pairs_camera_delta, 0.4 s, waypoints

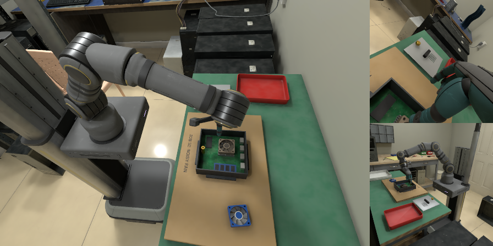R 110 -1 579, 9 60 80, 15 -80 58, 44, tips 13 0 105, 13 78 106, 5 36 62. Base. Camera 574, -11 -61 -79

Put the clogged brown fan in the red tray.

position x=+3 y=+64 z=-26 rotation rx=-0.4 ry=+0.8 rz=-0.4 grip=-1 thumb thumb_x=+0 thumb_y=+1 thumb_z=+0 index index_x=+0 index_y=+0 index_z=+0 middle middle_x=+0 middle_y=+0 middle_z=+0 | base forward=+0 left=+0 turn_left=+0.0
